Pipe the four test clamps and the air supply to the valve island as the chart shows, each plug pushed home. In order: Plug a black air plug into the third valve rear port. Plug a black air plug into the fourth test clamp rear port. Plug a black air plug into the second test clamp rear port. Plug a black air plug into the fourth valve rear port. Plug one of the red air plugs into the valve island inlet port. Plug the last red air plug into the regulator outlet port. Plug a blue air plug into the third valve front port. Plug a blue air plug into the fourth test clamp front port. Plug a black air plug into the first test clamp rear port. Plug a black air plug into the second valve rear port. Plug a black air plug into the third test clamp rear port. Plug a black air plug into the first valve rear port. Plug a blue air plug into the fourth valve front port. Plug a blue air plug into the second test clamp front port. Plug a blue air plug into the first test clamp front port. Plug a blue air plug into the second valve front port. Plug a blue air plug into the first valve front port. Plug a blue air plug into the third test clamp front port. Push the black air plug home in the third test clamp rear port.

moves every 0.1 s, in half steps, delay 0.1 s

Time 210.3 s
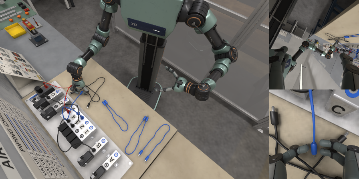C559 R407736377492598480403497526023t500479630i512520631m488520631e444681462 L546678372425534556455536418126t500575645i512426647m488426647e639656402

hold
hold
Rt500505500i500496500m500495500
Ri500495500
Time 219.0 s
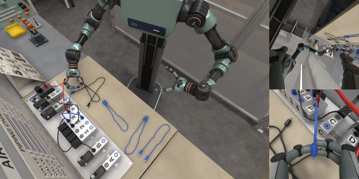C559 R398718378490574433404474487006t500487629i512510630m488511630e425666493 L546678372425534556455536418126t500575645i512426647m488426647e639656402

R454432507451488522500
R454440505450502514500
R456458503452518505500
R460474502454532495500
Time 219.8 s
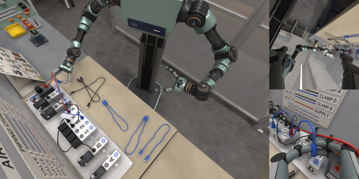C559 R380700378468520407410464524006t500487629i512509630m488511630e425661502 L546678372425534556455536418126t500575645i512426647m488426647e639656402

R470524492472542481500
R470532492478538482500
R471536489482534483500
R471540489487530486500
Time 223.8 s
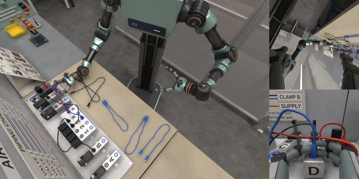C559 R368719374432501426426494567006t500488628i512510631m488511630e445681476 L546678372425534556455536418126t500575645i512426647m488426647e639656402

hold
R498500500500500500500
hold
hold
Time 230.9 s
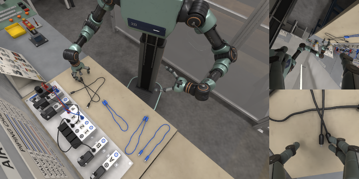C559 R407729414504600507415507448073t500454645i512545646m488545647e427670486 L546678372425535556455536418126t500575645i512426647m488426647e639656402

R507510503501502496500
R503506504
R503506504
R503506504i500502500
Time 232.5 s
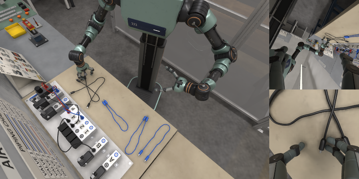C559 R413734416504600506414507450044t500473642i512537645m488532645e433672489 L546678372425534556455536418126t500575645i512426647m488426647e639656402

R496518501500500502500t500510494i500486498m500491496
R496518503500500500500t500504496i500492498
R496518503500498500500t500499499m500499498
R496518503500498502500t500498499i500499500m500500498
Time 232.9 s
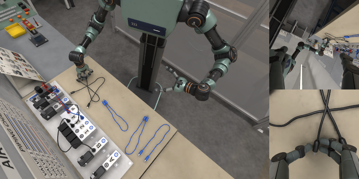C559 R411735415502600504414504450016t500486635i512520640m488519641e433673488 L546678372425534556455536418126t500575645i512426647m488426647e639656402

R497516505500500502500i500501501m500501499
R496516503500500502500t500482501i500513493m500511490
R496514503t500489496i500513492m500511489
R494510501500500502500t500492496i500512490m500510489
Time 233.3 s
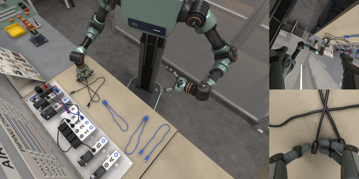C559 R410737415500600503414501449025t500480633i512522635m488522634e434673489 L546678372425534556455536418126t500575645i512426647m488426647e639656402

R494506499t500494503i500499495m500500497
R496500501498500502500t500496508i500490497m500491499
Rt500506505i500484497m500485498
R498504502t500492504i500500503m500500503
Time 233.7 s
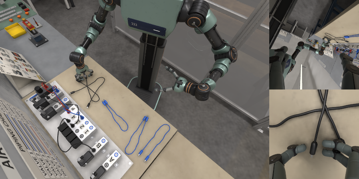C559 R410737414499600503414500449032t500474634i512523628m488522628e434674488 L546678372425534556455536418126t500575645i512426647m488426647e639656402

Rt500499494
R496508499500502502500t500498493
R498506500503514504500t500500493
R502500500503528506500t500500497
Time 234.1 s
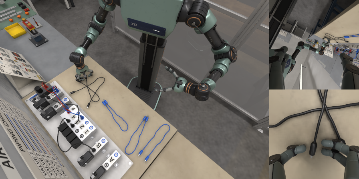C559 R409738414498600503413500450033t500474629i512523630m488524630e435674488 L546678372425535556455536418126t500575645i512426647m488426647e639656402

R502500500504534507500t500500501i500502501
R502502500504532507500
R500508500503520504500t500500502i500502501
R500512502i500503501
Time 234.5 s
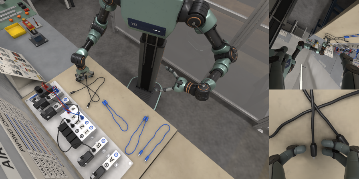C559 R410738414495600506404497471033t500474628i512523630m488525631e438676486 L546678372425534556455536418126t500575645i512426647m488426647e639656402

R498512502500502500500t500504501i500498501m500496500
Rt500504502i500497502m500495500
Rt500504502
Ri500496501m500495500
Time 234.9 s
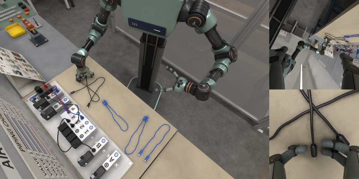C559 R410739414495600506404497472027t500477628i512522629m488521630e438676485 L546678372425534556455536418126t500575645i512426647m488426647e639656402

R499512504t500502501i500496501m500495500
Rm500495500
Rt500497502i500497502m500495501
Ri500497502m500496501
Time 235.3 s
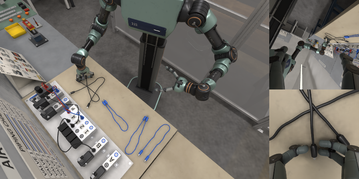C559 R410739414495600506404497473021t500479627i512518629m488516630e438676485 L546678372425534556455536418126t500575645i512426647m488426647e639656402

Ri500497502m500495500
Ri500497502m500495500
Ri500497502m500495500
Ri500497502m500496500
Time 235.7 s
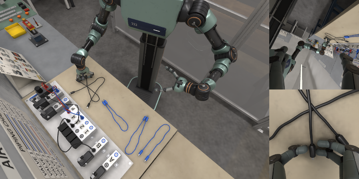C559 R409739414495600506404497473017t500478627i512514629m488510630e438676485 L546678372425534556455536418126t500575645i512426647m488426647e639656402

Ri500497502m500496501
Ri500497502m500496501
Ri500497502
Ri500497502m500500501
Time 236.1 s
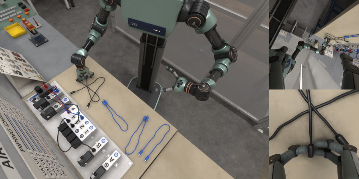C559 R409739414495600506404496473013t500478627i512510629m488506630e438676485 L546678372425534556455536418126t500575645i512426647m488426647e639656402

Ri500497502m500501500
Ri500497502
Ri500497502
Ri500497502
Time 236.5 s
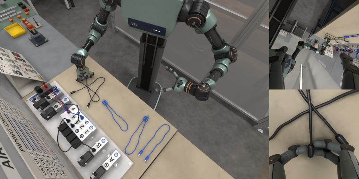C559 R409739414495600506404496473011t500478627i512507629m488506630e438676485 L546678372425534556455536418126t500575645i512426647m488426647e639656402

Rt500510499i500498499m500495497
Rt500517494i500494496m500489493
Rt500521490i500490493m500485490
Rt500519491i500488494m500484491
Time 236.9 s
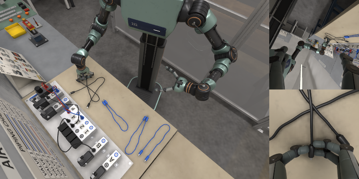C559 R410739414495600506404497473006t500482627i512506628m488506630e438676485 L546678372425534556455536418126t500575645i512426647m488426647e639656402

hold
Ri500487494
hold
hold
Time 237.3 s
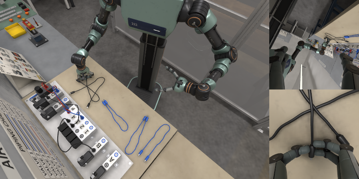C559 R410739414495600506404496473005t500483627i512506628m488506630e438676485 L546678372425534556455536418126t500575645i512426647m488426647e639656402

R498508502
R499492496497494496500
R499472486493488493500
R498456470486480491500m500483490
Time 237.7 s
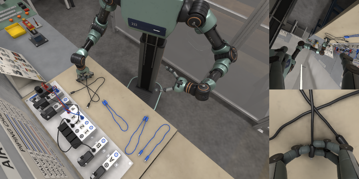C559 R410737413496600505405498470005t500483628i512506629m488506631e438676485 L546678372425534556455536418126t500575645i512426647m488426647e639656402

R499448455481472487500t500514493i500489494m500485492
R503436444477464484500m500486492
R506426438472458481500
R510418437468456482500
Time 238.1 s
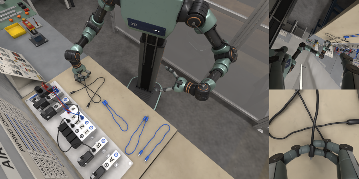C559 R410726402506599491413501450006t500483629i512506630m488506632e430672484 L546678372425534556455536418126t500575645i512426647m488426647e639656402

R512414438466454482500t500516491i500487493m500484490
R516410444466456484500t500518490i500486492m500483489
R518406446464456485500t500520488i500485491m500481488
R521404449464458485500i500484490
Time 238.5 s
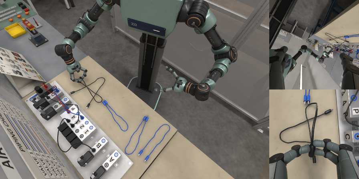C559 R413707389524593473433495426005t500483629i512506630m488506632e419665482 L546678372425534556455536418126t500575645i512426647m488426647e639656402

R519404451463460487500
R518404456461462487500m500481487
R514402458459462488500
R511400461459464488500
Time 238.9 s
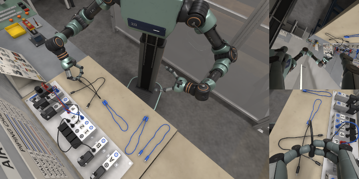C559 R418687378542581459456478413005t500484629i512506631m488506632e411658479 L546678372425534556455536418126t500575645i512426647m488426647e639656402

R505398464458464486500
R497396474456464482500t500519489i500485491m500481488
R487398488459464477500t500519488i500485490
R480398512462466475500t500520487i500484489m500480487
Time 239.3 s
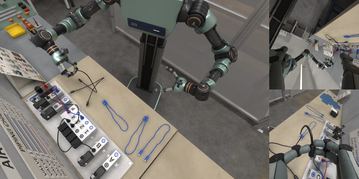C559 R418665371563561451476455414005t500484629i512506631m488506632e406653473 L546678372425534556455536418126t500575645i512426647m488426647e639656402

R476404535470468473500
R474408554477472474500
R473410562479474476500
R476414564482476479500
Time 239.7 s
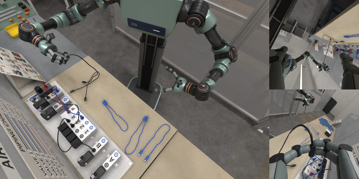C559 R413645379582538456484441420005t500484629i512506631m488506632e401645472 L546678372425535556455536418126t500575645i512426647m488426647e639656402

R478414565482478481500
R480416565482480483500
R482420563485484485500
R484428554485486487500
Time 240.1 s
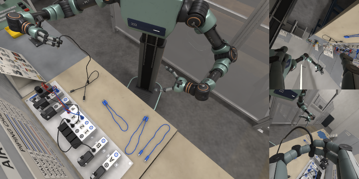C559 R408626392591521465488433427005t500484629i512506631m488506632e396635477 L546678372425535556455536418126t500575645i512426647m488426647e639656402

R488442545488488490500
R495466527493492493500
Rt500517490i500486492m500483489
Rt500515492i500488493m500484491
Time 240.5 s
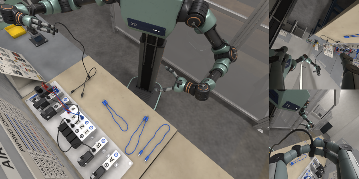C559 R406616400595513470488428431005t500484629i512506631m488506632e395629480 L546678372425535556455536418126t500575645i512426647m488426647e639656402

hold
Rm500484490
hold
R503498504
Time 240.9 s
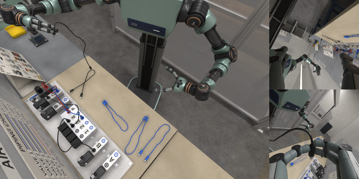C559 R406616399595513471488429431005t500483629i512506631m488506633e395629480 L546678372425535556455536418126t500575645i512426647m488426647e639656402

R505498503
hold
hold
hold
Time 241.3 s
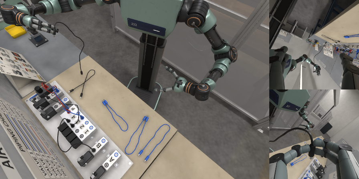C559 R406616400595513471488429431005t500483629i512506631m488506633e395629480 L546678372425535556455536418126t500575645i512426647m488426647e639656402

hold
hold
hold
hold
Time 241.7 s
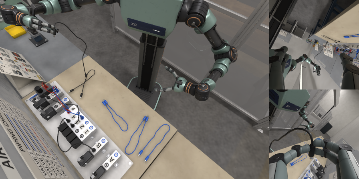C559 R406616400595513471488429431005t500483629i512506631m488506633e395629480 L546678372425535556455536418126t500575645i512426647m488426647e639656402

hold
hold
hold
hold
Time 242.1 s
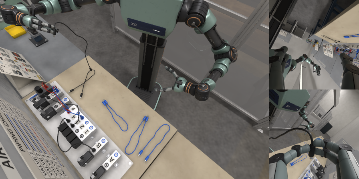C559 R406616400595513471488429431005t500483629i512506631m488506633e395629480 L546678372425535556455536418126t500575645i512426647m488426647e639656402

hold
hold
hold
hold
